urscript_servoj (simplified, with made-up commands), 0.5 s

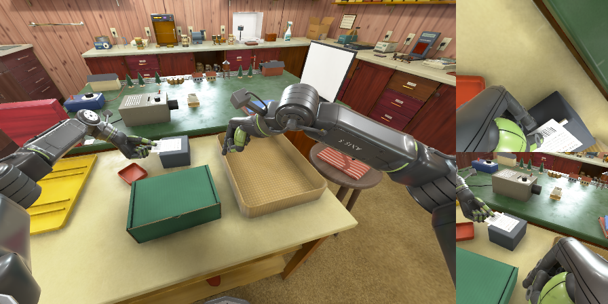R joints 86 24 -70 106 -107 68 -115, 447 80 204, -20 41 -89, 90 44 0, 0, tips 21 44 80, 18 48 124, 6 43 75, -10 40 66, -22 39 60. L joints 72 58 -71 48 123 -81 95, 573 402 76, 34 -92 -19, 7 -18 98, 0, tips 15 -38 124, 17 -51 125, 6 -43 74, -10 -40 66, -21 -39 59. Torso joints 352. Base. Head 10 41. Camera 106 17 509, 74 12 -66, 17 -99 0
right: servoj([1.5045, 0.4212, -1.2220, 1.8544, -1.8594, 1.1782, -2.0025])
right: rq_move(255)
right: set_thumb([0.021, 0.044, 0.080])
right: set_index([0.018, 0.048, 0.124])
right: set_middle([0.006, 0.043, 0.075])
right: set_ring([-0.010, 0.040, 0.066])
right: set_little([-0.022, 0.039, 0.060])
left: servoj([1.2582, 1.0189, -1.2403, 0.8455, 2.1396, -1.4205, 1.6518])
left: rq_move(255)
left: set_thumb([0.015, -0.038, 0.124])
left: set_index([0.017, -0.051, 0.125])
left: set_middle([0.006, -0.043, 0.074])
left: set_ring([-0.010, -0.040, 0.066])
left: set_little([-0.021, -0.039, 0.059])
set_torso([0.352])
set_base([0.000, 0.000, 0.0000])
set_head([0.1683, 0.7193])

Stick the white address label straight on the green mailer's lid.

right: set_index([0.017, 0.047, 0.125])
right: set_middle([0.006, 0.044, 0.075])
right: set_ring([-0.010, 0.040, 0.067])
left: set_thumb([0.016, -0.053, 0.119])
left: set_index([0.019, -0.037, 0.120])
left: set_middle([0.006, -0.044, 0.067])
left: set_ring([-0.010, -0.040, 0.059])
left: set_little([-0.021, -0.040, 0.054])
set_base([0.000, 0.000, -0.0004])
set_head([0.1683, 0.7171])
